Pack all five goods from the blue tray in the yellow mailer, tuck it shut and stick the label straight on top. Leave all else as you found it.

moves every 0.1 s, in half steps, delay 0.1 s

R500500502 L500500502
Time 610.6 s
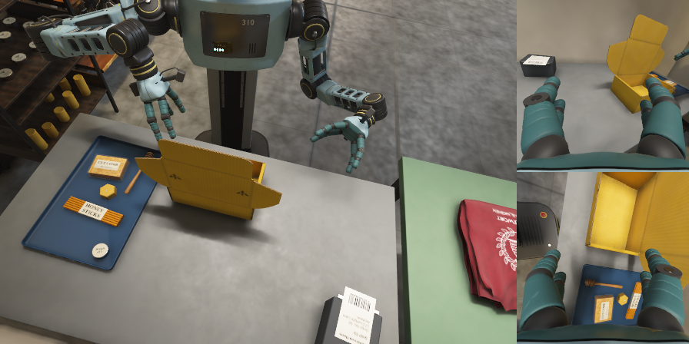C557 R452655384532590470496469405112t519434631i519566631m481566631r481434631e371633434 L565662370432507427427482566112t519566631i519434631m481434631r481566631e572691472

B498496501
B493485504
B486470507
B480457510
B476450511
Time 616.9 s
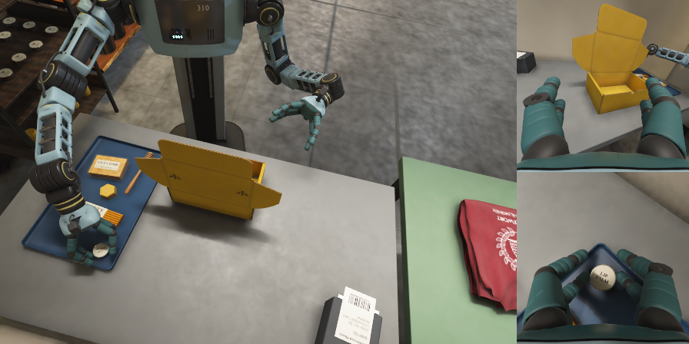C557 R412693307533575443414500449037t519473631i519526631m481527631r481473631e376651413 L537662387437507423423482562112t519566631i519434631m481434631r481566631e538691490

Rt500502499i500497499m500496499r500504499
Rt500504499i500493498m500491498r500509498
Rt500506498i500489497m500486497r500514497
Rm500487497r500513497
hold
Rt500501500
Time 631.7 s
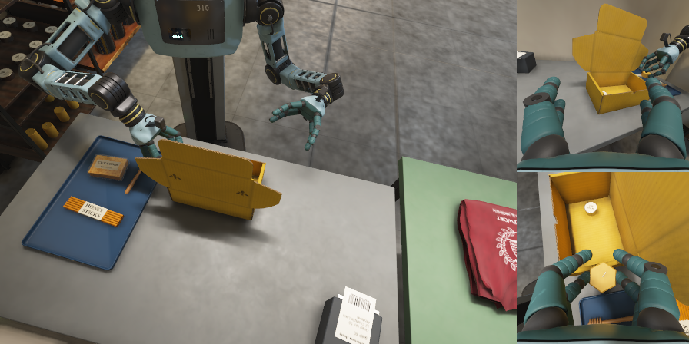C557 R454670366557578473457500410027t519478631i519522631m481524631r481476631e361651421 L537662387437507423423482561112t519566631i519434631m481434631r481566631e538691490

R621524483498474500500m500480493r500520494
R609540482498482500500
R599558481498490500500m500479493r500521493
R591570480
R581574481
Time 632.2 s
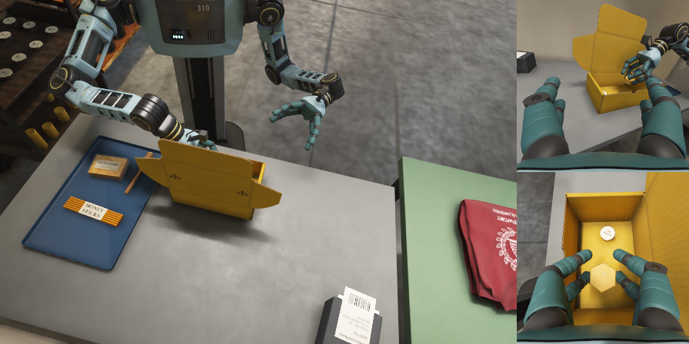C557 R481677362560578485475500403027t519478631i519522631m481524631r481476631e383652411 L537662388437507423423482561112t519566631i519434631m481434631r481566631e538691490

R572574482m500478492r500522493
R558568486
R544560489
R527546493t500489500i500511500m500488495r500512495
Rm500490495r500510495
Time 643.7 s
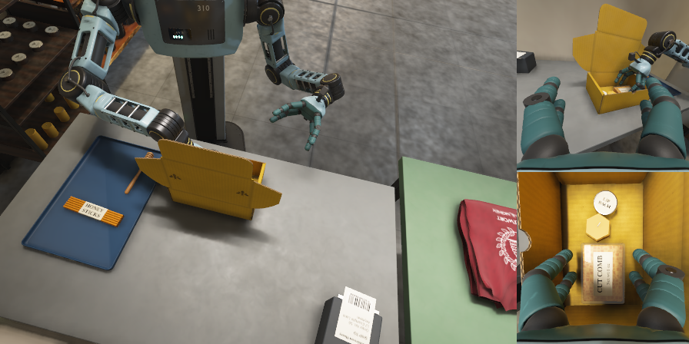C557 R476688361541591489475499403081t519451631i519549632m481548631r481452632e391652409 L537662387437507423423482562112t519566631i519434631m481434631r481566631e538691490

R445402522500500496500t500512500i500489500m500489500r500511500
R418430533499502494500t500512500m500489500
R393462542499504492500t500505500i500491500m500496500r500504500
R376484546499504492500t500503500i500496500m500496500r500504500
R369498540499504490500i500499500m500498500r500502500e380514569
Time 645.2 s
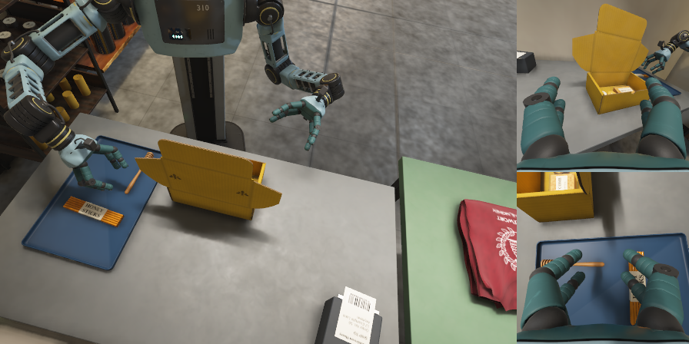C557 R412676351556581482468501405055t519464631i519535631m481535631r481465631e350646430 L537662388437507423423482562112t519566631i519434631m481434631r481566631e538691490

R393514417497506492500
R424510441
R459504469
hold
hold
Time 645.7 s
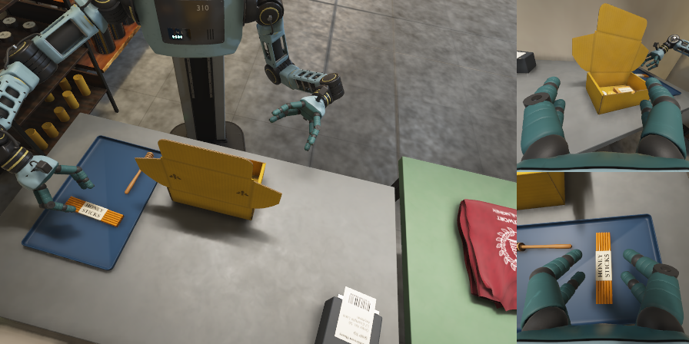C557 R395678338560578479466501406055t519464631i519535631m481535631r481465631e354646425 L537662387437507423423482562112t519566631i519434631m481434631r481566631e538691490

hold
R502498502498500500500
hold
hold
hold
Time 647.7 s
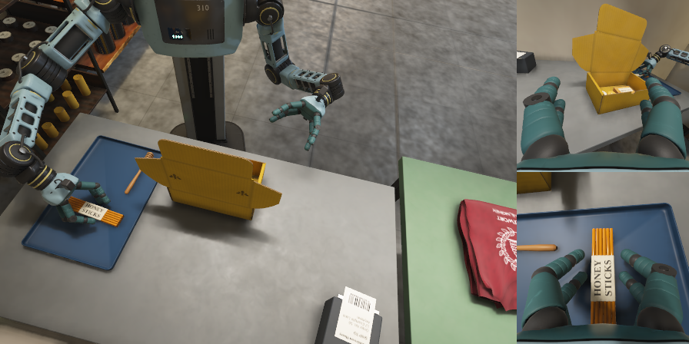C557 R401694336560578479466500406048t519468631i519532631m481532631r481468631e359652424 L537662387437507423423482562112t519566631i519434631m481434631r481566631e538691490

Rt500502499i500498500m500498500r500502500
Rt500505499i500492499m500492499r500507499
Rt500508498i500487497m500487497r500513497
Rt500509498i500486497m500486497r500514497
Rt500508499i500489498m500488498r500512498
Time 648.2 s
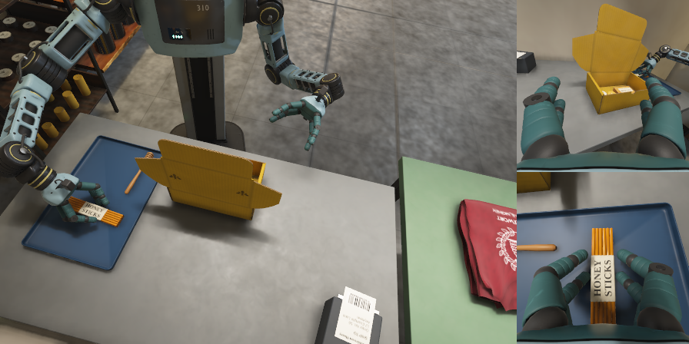C557 R401694336559578479466500406034t519474630i519524630m481525630r481475630e359652424 L537662387437507423423482562112t519566631i519434631m481434631r481566631e538691490

hold
Rt500503500
Rm500489497r500511497
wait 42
R502488502
R502470502
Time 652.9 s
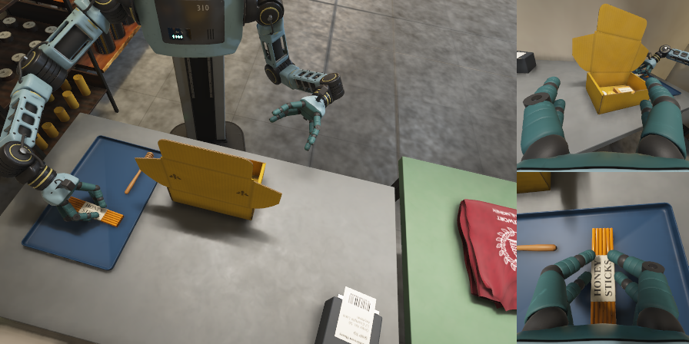C557 R401694336559578479466500406015t519483629i519514628m481524630r481476631e359652424 L537662388437507423423482562112t519566631i519434631m481434631r481566631e538691490

R500434502
R500408502
R500420504
hold
hold
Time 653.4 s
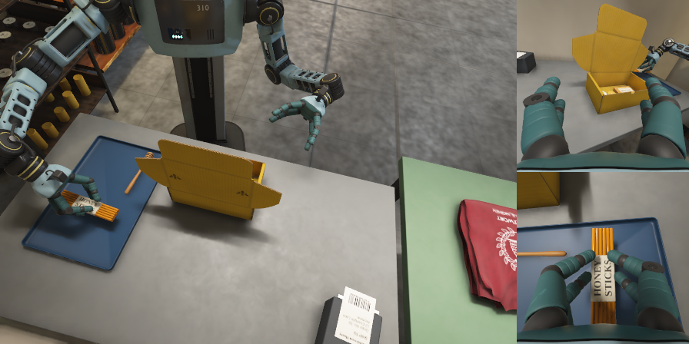C557 R401684336559578479466500406015t519483629i519514628m481524630r481476631e357648423 L537662387437507423423482562112t519566631i519434631m481434631r481566631e538691490

hold
hold
hold
R524488535500498500500
R548478570500496500500
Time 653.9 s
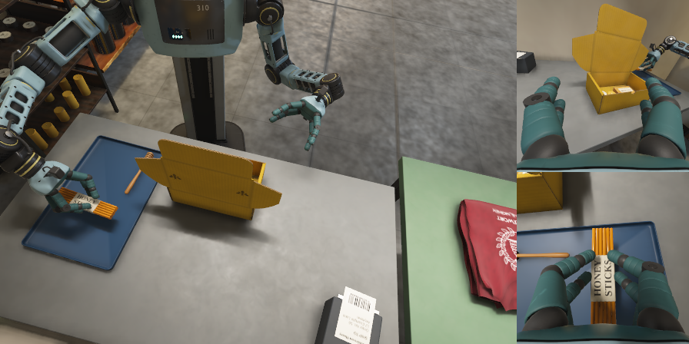C557 R401680336560578479466500406015t519483629i519514628m481524630r481476631e357647423 L537662387437507423423482562112t519566631i519434631m481434631r481566631e538691490

R567470598
R574468609500494500500
R579470605
R582472596502494500500
R587476582502494500500
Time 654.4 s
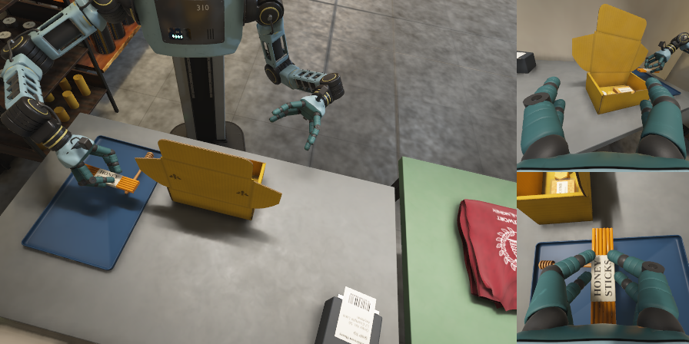C557 R415675355560578480468499405014t519483629i519514628m481524630r481476631e349647432 L537662388437507423423482562112t519566631i519434631m481434631r481566631e538691490

R593478569
R601480554500494498500
R606484538
R612488523500496498500
R618492507500496500500
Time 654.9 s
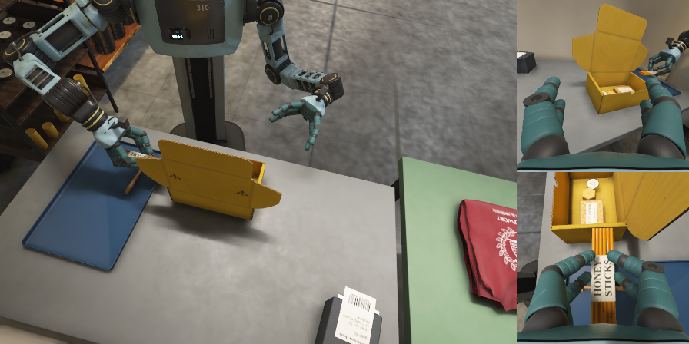C557 R435671366560578482471500404014t519483629i519514628m481524630r481476631e350648431 L537662388437507423423482562112t519566631i519434631m481434631r481566631e538691490

R623494494
R629496484500496500500
R629496478
R631498477
R629498476498498500500
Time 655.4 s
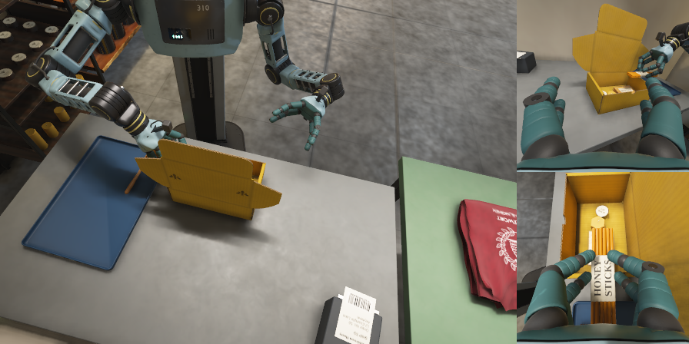C557 R461670364560578484474501403014t519483629i519514628m481524630r481476631e367651417 L537662387437507423423482561112t519566631i519434631m481434631r481566631e538691490

R625502478
R607518480
R582538485498498498500
R547562491
R521576496
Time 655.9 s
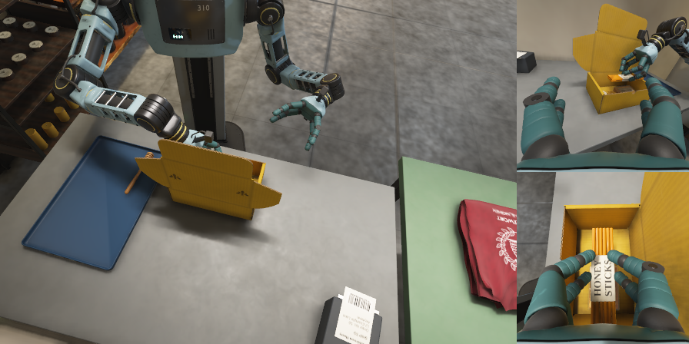C557 R484674359560578485476500403014t519483629i519514628m481524630r481476631e388651409 L537662387437507423423482561112t519566631i519434631m481434631r481566631e538691490

R504576498
R498564502
R498540502t500496500i500504501m500493498r500507498
Rt500491502i500512503m500501500r500499500
Rt500487502i500516503m500506501r500494501
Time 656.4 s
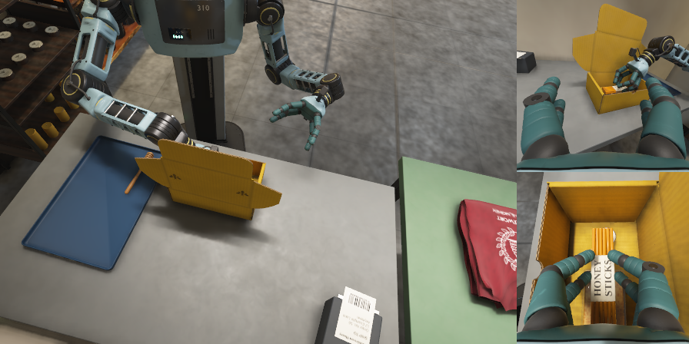C557 R485687359561578485476500403016t519482629i519514628m481524630r481476631e390656411 L537662388437507423423482562112t519566631i519434631m481434631r481566631e538691490

Ri500514502m500507501r500493501
R498500502r500494500
Rm500503500r500497500
hold
hold
hold
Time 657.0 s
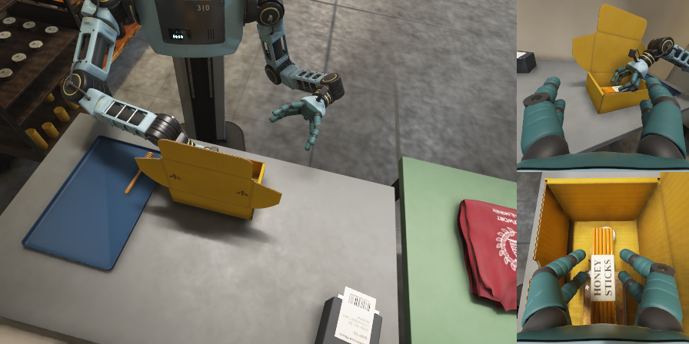C557 R485688359561578485476500403045t519469631i519531631m481531631r481468631e390656411 L537662388437507423423482562112t519566631i519434631m481434631r481566631e538691490

hold
hold
R496498502
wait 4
R487468505
R473436507500502500500t500505500i500495500m500495500r500505500
R452410513500504500500
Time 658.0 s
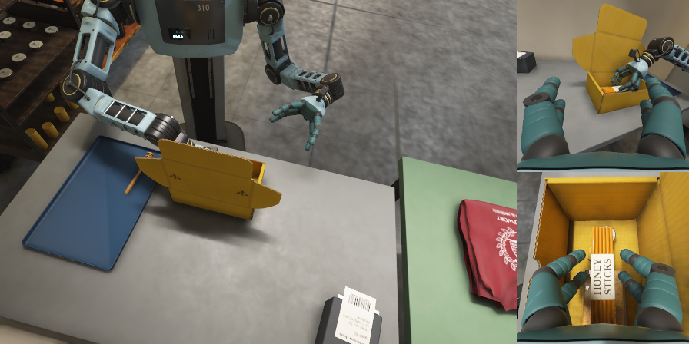C557 R485687359561578485476500403045t519469631i519531631m481531631r481468631e389656411 L537662387437507423423482562112t519566631i519434631m481434631r481566631e538691490

R438408517500508500500t500505500i500495500m500495500r500505500
R431424520502518500500t500504500i500495500m500495500r500505500
R435444523502530502500t500503499i500496499m500495499r500505499
R441464524502540502500t500506499i500490498m500490498r500510498e450496516
R445474522502546502500t500502499i500497499m500497499r500503499
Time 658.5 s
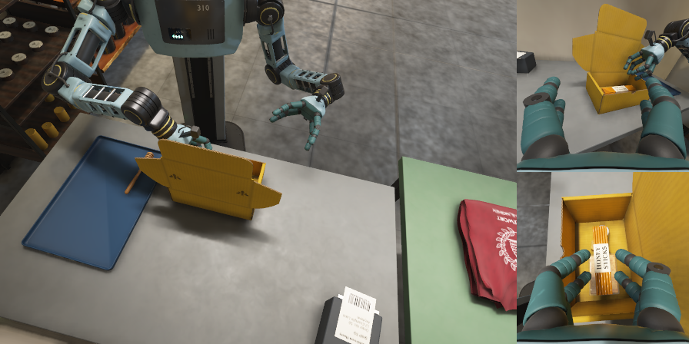C557 R473671362559578479467500406032t519476631i519524631m481525631r481475631e378651411 L537662388437507423423482562112t519566631i519434631m481434631r481566631e538691490

R445478522502548500500t500504499i500493498m500494498r500506498
R447478520502548500500t500498501i500503501m500503501r500497501
R447480522502548500500
R447482522502548502500
R447486520502550502500
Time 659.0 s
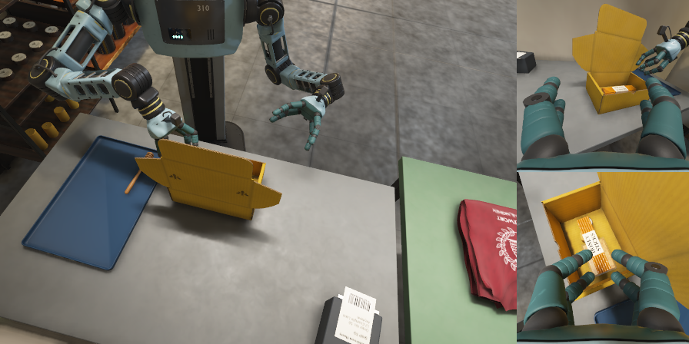C557 R462666366549578462438501422026t519478631i519521630m481521630r481479630e370650415 L537662388437507423423482562112t519566631i519434631m481434631r481566631e538692490

R447490520502550502500
R447498520502550500500
R447504520502548500500i500501500
R447510520502548502500
R447516520502548502500
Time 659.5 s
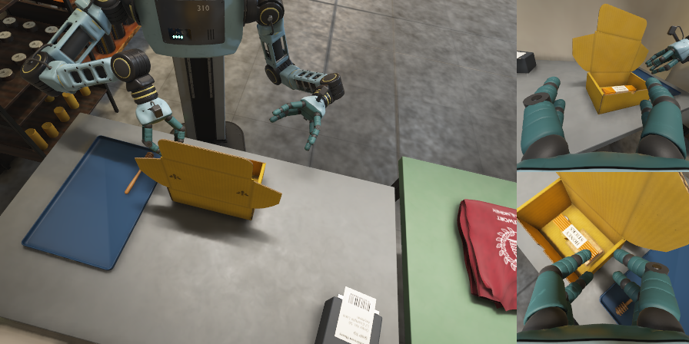C557 R451664369533579448415501448029t519477631i519522631m481523631r481477631e365649418 L537662388437507423423482562112t519566631i519434631m481434631r481566631e538692490

R447522520502550502500
R449528520502550502500
R449532520502550502500
R449532520502550502500
R448534518502550502500e489492505
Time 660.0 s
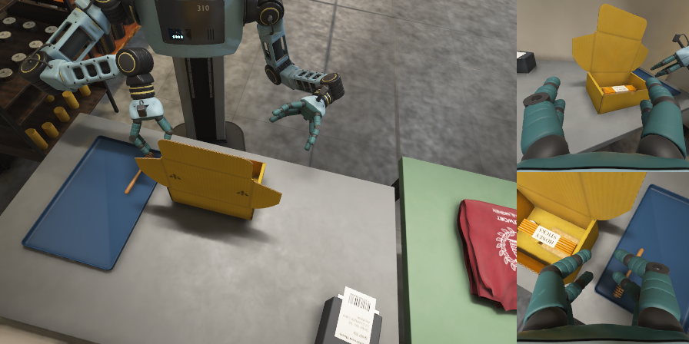C557 R440669373512580441402501481030t519477631i519523631m481523631r481477631e362651420 L537662388437507423423482562112t519566631i519434631m481434631r481566631e538692490

R447534520502548502500e486476500
R448534518502548502500e484464496
R452532519502546500500e486466496
R464522514502534500500e492478497
Re498486498
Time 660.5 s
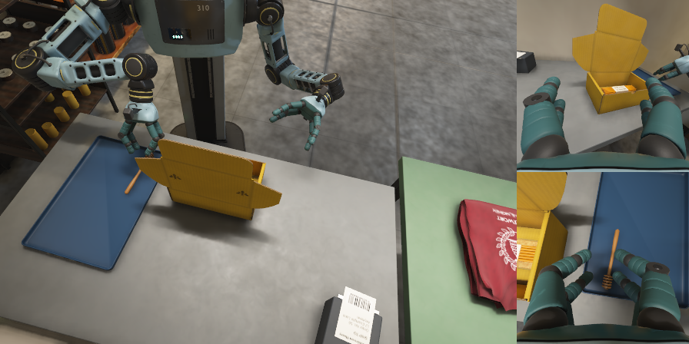C557 R430676376493580441401500512030t519477631i519523631m481523631r481477631e360647421 L537662388437507423423482562112t519566631i519434631m481434631r481566631e538691490

hold
hold
hold
hold
hold
R497526490500506500500t500503499i500497499m500497499r500503499e502496496
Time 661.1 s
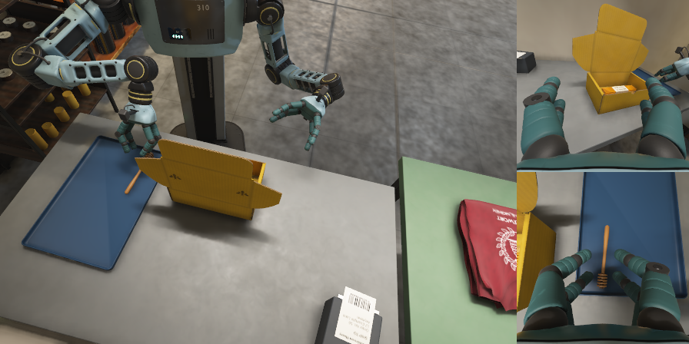C557 R426678378486581443403500523030t519477631i519523631m481523631r481477631e359645420 L537662388437507423423482562112t519566631i519434631m481434631r481566631e538691490

R495554477500512500500t500506498i500492498m500492498r500509498e507500495
R491572471500516500500t500504500i500496500m500496500r500504500
R491570473500514500500t500499501i500501501m500501501r500499501
R492560481t500502500i500497500m500496500r500503500
R493550489t500499500i500501500m500501500r500499500
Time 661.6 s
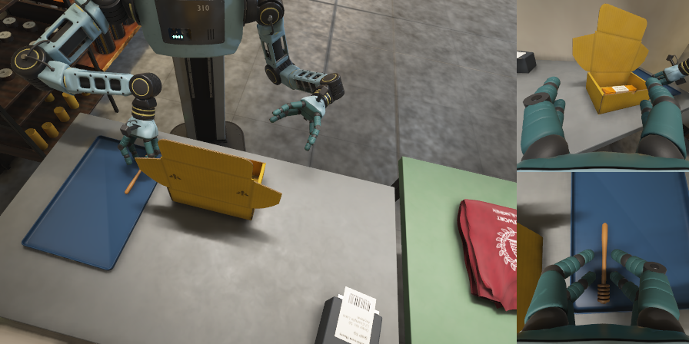C557 R425689373481581444405499531023t519481631i519519631m481519631r481481631e360646420 L537662387437507423423482562112t519566631i519434631m481434631r481566631e538691490

R496532496t500503499i500496499m500496499r500505499
R498516498t500499501i500501501m500501501r500499501
Rt500502499i500496499m500496499r500504499
Rt500503501i500497501m500497501r500503501
Rm500496501r500503501
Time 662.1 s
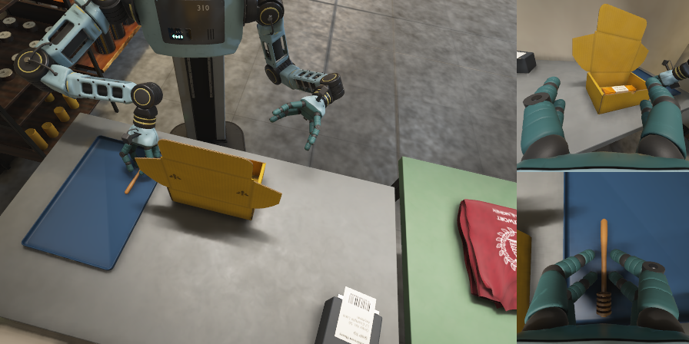C557 R424694372481581444405500532019t519482631i519517630m481517630r481484630e361648420 L537662388437507423423482562112t519566631i519434631m481434631r481566631e538691490

Rt500503501i500497501m500497501r500503501
Rt500505500i500496500m500495500r500504500
Rt500506500i500495500m500495500r500505500
Rt500506500i500495500m500495500r500505500
Rt500506500i500495500m500499500r500501500
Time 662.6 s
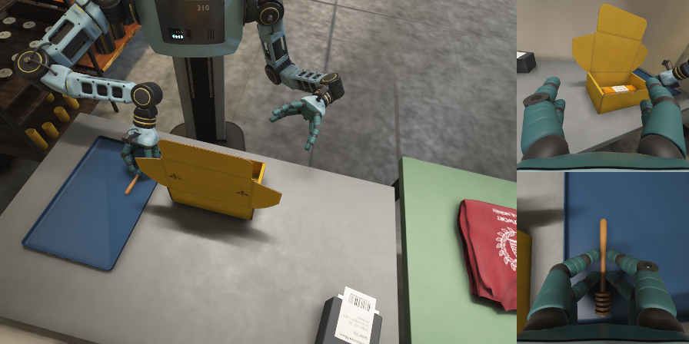C557 R425694372481581444405500532005t519490631i519511631m481512631r481488631e361648420 L537662388437507423423482562112t519566631i519434631m481434631r481566631e538691490

Rt500505500i500495500r500500499
R500500502t500502500i500497500m500497499r500502499
R500490502t500503498i500495497m500493497r500508497
R500474502t500506496i500491495m500488495r500513495
R500438502t500505497i500492496m500489496r500511496
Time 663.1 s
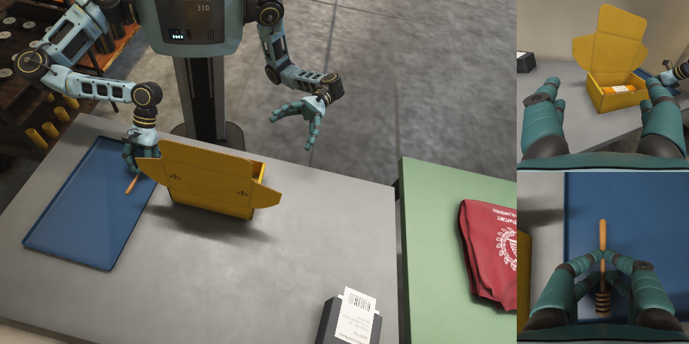C557 R425693372481581445405500532000t519494631i519507631m481511631r481489631e361648420 L537662387437507423423482562112t519566631i519434631m481434631r481566631e538691490

R500410502t500502499i500497499m500494498r500506498
R498420502
Rt500501499i500498499
hold
hold
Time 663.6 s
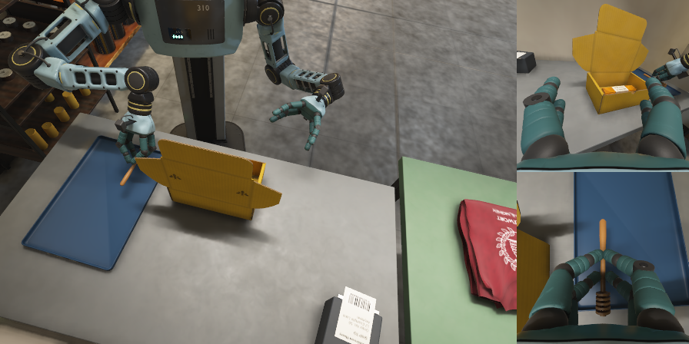C557 R425681372482581444405500531000t519494631i519507631m481511631r481489631e360644419 L537662388437507423423482562112t519566631i519434631m481434631r481566631e538691490

hold
hold
R514492504500486500500
R528486503500470500500t500502500i500497499
R538480504498458500500
R540480504498452500500
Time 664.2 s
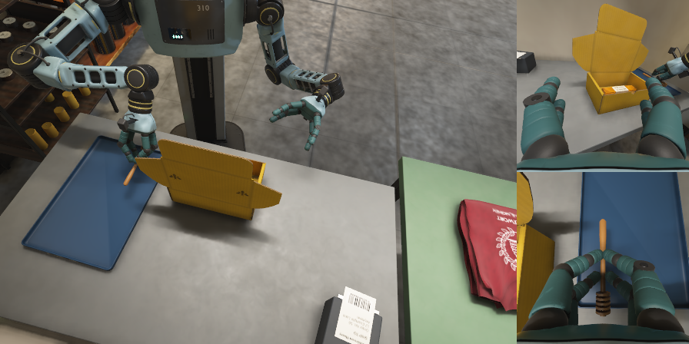C557 R427679372486581443403500523000t519494631i519507630m481511631r481489631e360643419 L537662387437507423423482562112t519566631i519434631m481434631r481566631e538691490

R540480506500452500500
R540480504500452500500
R542480505500452498500
R542480505500452498500t500502499
R542480505500452498500
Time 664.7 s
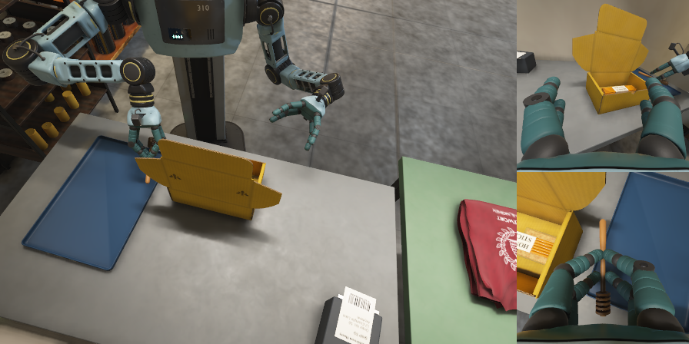C557 R436675372506581441401499489000t519494631i519507631m481511631r481489631e359641419 L537662388437507423423482562112t519566631i519434631m481434631r481566631e538691490

R542480503500450500500
R546482499500450500500
R549484495500450500500t500502499
R553486490500452498500
R554488486500452498500
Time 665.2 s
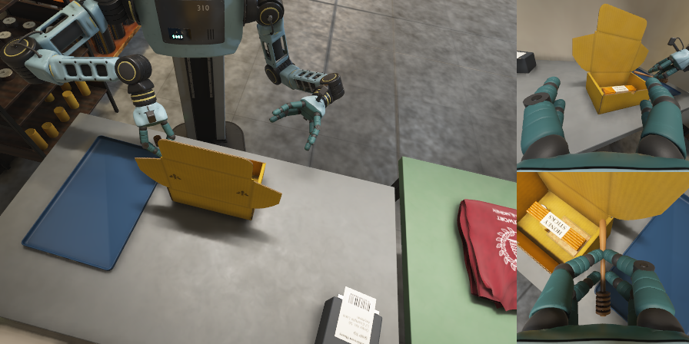C557 R446672372525581448411499455000t519494631i519507631m481511631r481489631e358639419 L537662388437507423423482562112t519566631i519434631m481434631r481566631e538691490

R558492482500452498500
R561494481498452498500
R565496477498452500500
R567496473498452500500
R570498472500452500500
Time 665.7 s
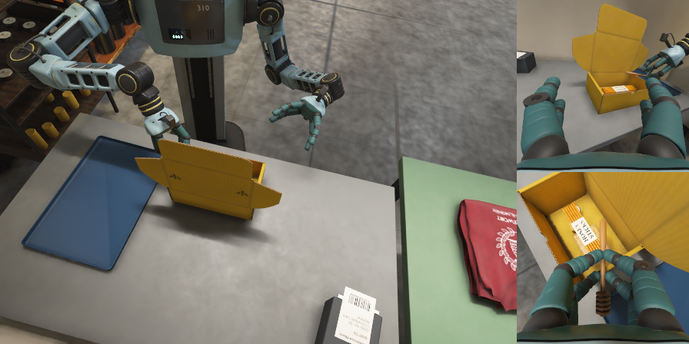C557 R459671368542581459431499428000t519494631i519507631m481511631r481489631e364639415 L537662388437507423423482562112t519566631i519434631m481434631r481566631e538691490

R570498470500452498500
R570500470500452498500
R570500470498452498500
R568504471498454500500
R561514475498458500500
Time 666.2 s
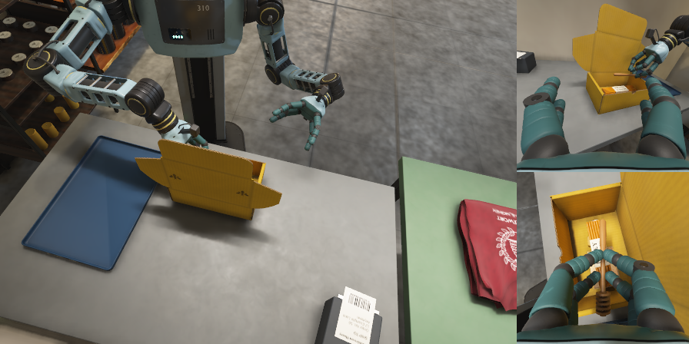C557 R474671362553581476459500409000t519494631i519507631m481511631r481489631e376640409 L537662387437507423423482561112t519566631i519434631m481434631r481566631e538691490

R542538483500470500500
R523564491
R506572497
R500564502
R498540502t500499499i500500499m500496498r500503498
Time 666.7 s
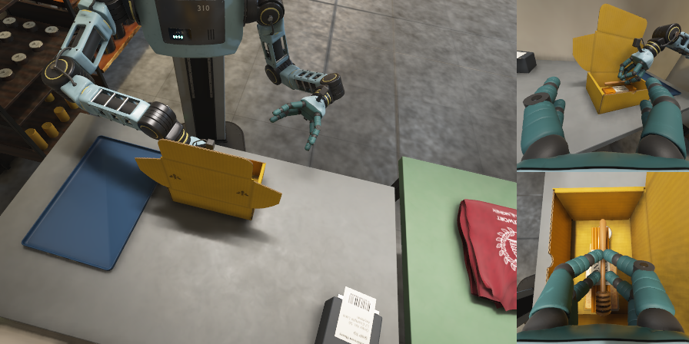C557 R481681358556581486475500403000t519494631i519507631m481511631r481489631e385643407 L537662388437507423423482562112t519566631i519434631m481434631r481566631e538691490

Rt500494500i500505500m500502499r500498499
Rt500490501i500509501m500505500r500495500
Ri500508501m500506500r500495500
R498500502
Rt500498500m500502500
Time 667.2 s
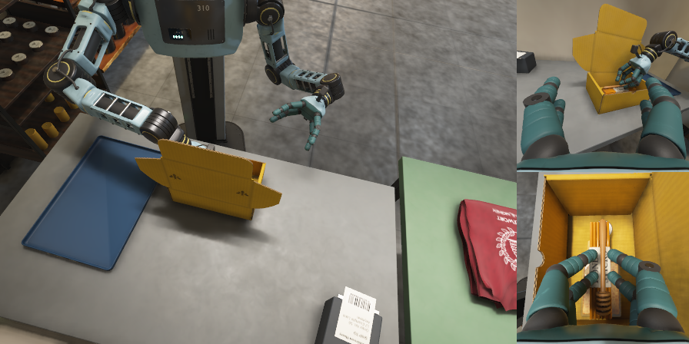C557 R481684359557581485475500403012t519485631i519514631m481515631r481485631e385645407 L537662388437507423423482562112t519566631i519434631m481434631r481566631e538691490

hold
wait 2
R491470505t500497500i500503500m500502500r500497500 L494456499503510490500t500488500i500512500m500512500r500488500
R479440510 L488412499506520481500
R462410516500498498500t500498500m500502500r500498500 L484376496507530471500t500489500i500511500m500511500r500489500
R447398520500494498500 L482366496508532469500t500489499i500511499m500511499r500489499
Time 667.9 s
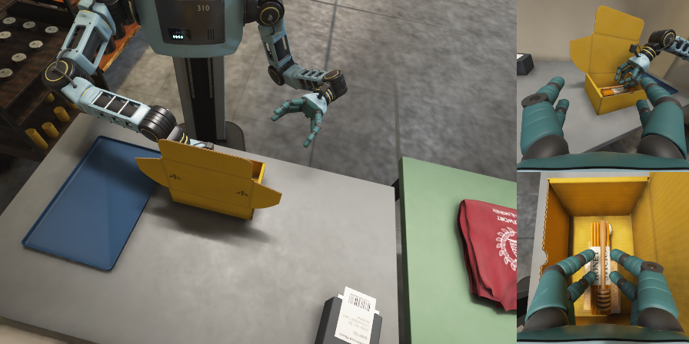C557 R480681359556581485475500403020t519481631i519518631m481518631r481482631e384644407 L536657387434511426425485565098t519557632i519442632m481442632r481558632e543690487

R433394523500490498500 L482366496508532469500t500489500i500511500m500511500r500489500
R423394522500488498500 L481368494508532469500t500489500i500511500m500511500r500489500
R419396521500486496500 L475376489510532469500t500488500i500512500m500512500r500488500
R419398521500484496500 L470388481510532469500t500488500i500512500m500512500r500488500
R420398515500482496500 L463404472510532469500t500488500i500511500m500511500r500489500e540374392
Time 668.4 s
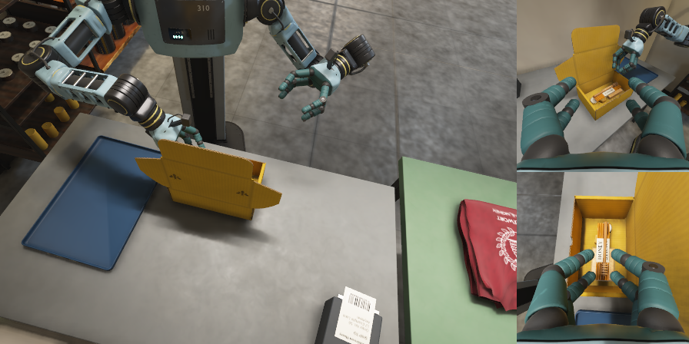C557 R467660363558580488480500402022t519481631i519519631m481519631r481481631e373636410 L532631386423531444440495580066t519540631i519458631m481458631r481542631e567671466

R420400509500482496500 L456418461508532469500t500488500i500512500m500512500r500488500
R422402497500484496500 L445436450507532471500t500488500i500512500m500512500r500488500
R425404486500484498500 L435450438507532471500t500495500i500512500m500512500r500488500
R429406472500484498500 L422468427508532469500t500495500i500506500m500506500r500494500
R432408462500484496500 L415482416506532468500t500496500i500506500m500506500r500494500e433400398
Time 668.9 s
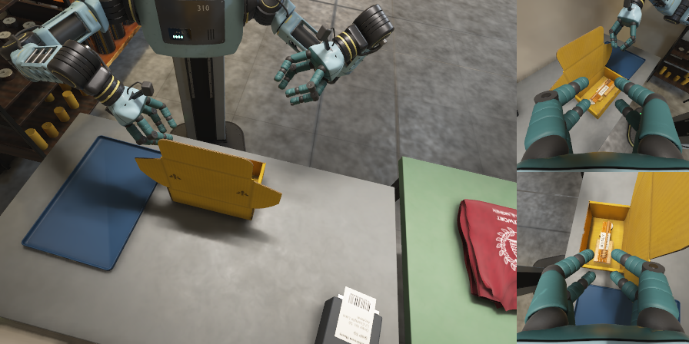C557 R453642364561579494490500400022t519481631i519519631m481519631r481481631e366630413 L525616379421550464458500591034t519523631i519473631m481473631r481527631e570647444

R433410450500484496500 L408496407506532468500t500493498i500508497m500508497r500492497e416400404
R436412438500484496500 L404502403506532468500t500499499i500502499m500502499r500498499e399396410
R440416429500484498500 L404506403508532469500t500501500i500501500m500501500r500499500
R444422427498486498500 L406508409505530470500t500502501i500499501m500499501
R459444449498490498500 L429508436503522476500
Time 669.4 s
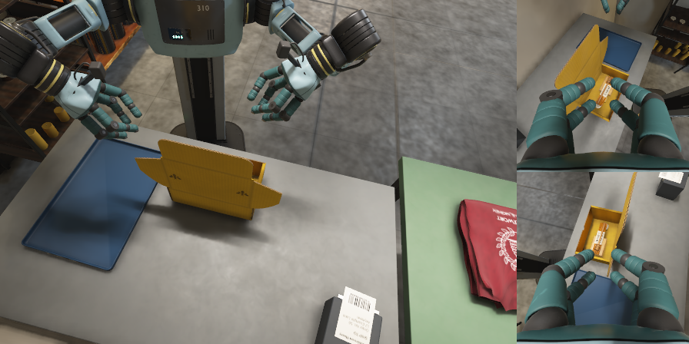C557 R438622353564577502503500400022t519481631i519519631m481519631r481481631e372620409 L507613359429570487483501598021t519519630i519482630m481482630r481518630e552625424

R479468475
R494488495 L481502494499504494500
hold
hold
hold
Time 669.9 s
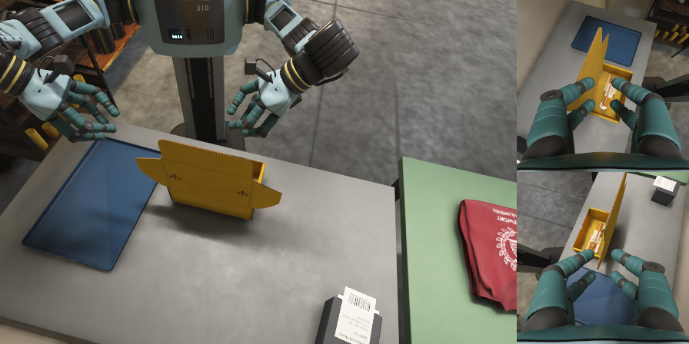C557 R433615346564576505508500400022t519481631i519519631m481519631r481481631e380612408 L498614351436577495492500600022t519519631i519481631m481481631r481519631e538613419

hold
hold
R502500504 L497500506
L497500508
hold
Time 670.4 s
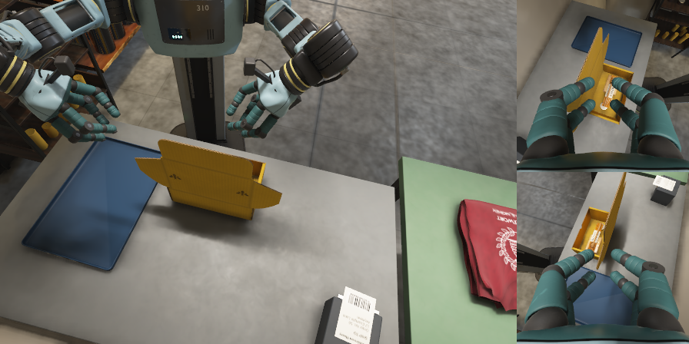C557 R433615346564576505507500400022t519481631i519519631m481519631r481481631e380612408 L497615351436577495492500600022t519519631i519481631m481481631r481519631e538613419

hold
hold
hold
B501505496
B503515489
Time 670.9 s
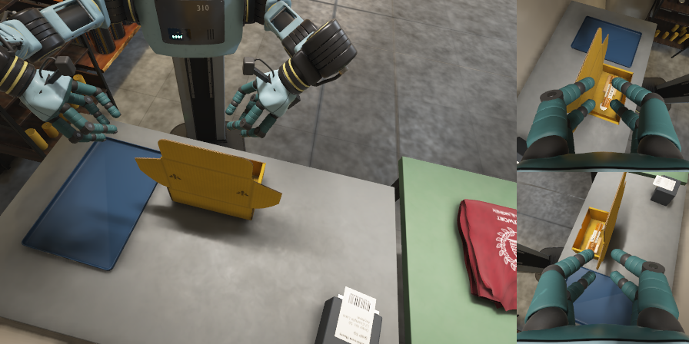C557 R433615346564576505507500400022t519481631i519519631m481519631r481481631e380612408 L497615351436577495492500600022t519519631i519481631m481481631r481519631e538614419

B505529479
B507542470
B509552462
R508498505 B511559456
B513564452
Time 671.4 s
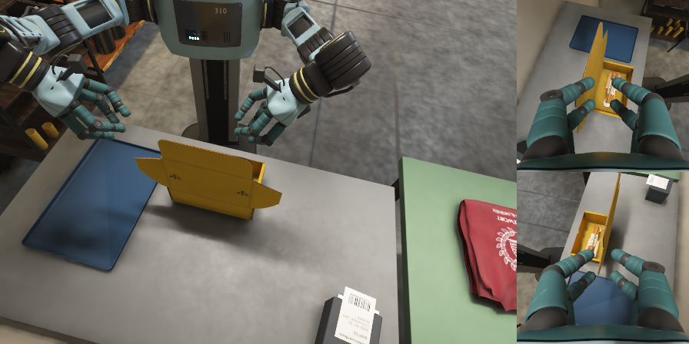C557 R438615348564577498498500400022t519481631i519519631m481519631r481481631e389612413 L502615347436577501502500600022t519519631i519481631m481481631r481519631e548614411

B514566451
B513564452
B512560455
B510553460
B508544467
